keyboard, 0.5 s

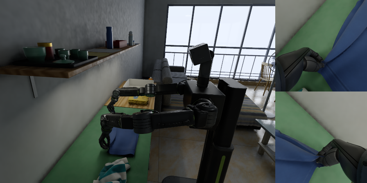R -211 666 1226, 28 96 -5, -95 28 15, 0, tips 12 33 105, 19 43 106, 4 42 106, -10 38 103, -23 40 92. L -167 673 803, 46 89 -7, 87 -46 -14, 0, tips 13 -45 102, 18 -55 106, 4 -55 104, -11 -49 102, -23 -51 92. Base. Camera 1500, 1 35 94, 100 -2 0

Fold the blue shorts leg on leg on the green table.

R> d1 s1
